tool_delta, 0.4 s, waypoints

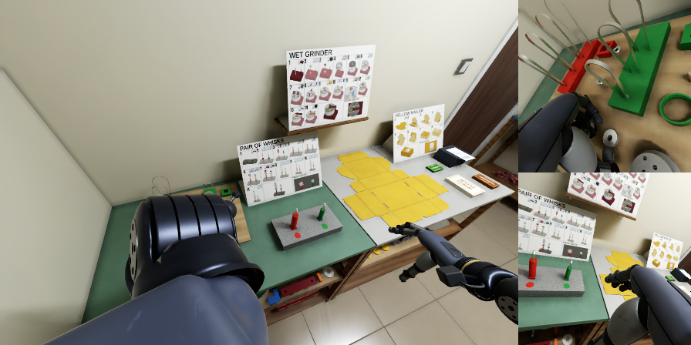R 361 491 240, -24 93 27, 19 -23 95, 96, tips 15 -12 123, 21 106 124, 4 106 125, -13 107 122, -28 104 102. L -202 747 474, 1 100 0, 91 -1 -41, 21, tips 16 -21 107, 17 -72 107, 6 -44 75, -10 -40 66, -21 -39 60. Base. Head 61 42. Camera 770, 0 67 75, 100 0 0

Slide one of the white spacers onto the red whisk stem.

R500500500t500500500 L501500521500500500501t500500500i500500500m500500500r500500500l500500500 B500500500
